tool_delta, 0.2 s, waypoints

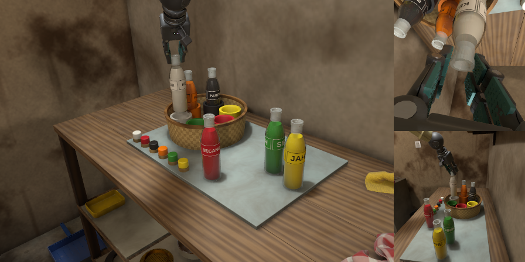R -87 280 1106, -11 82 56, -98 0 -19, 29. Camera 581, -3 45 89, 100 6 0

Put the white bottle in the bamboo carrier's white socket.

R514500520500500500471
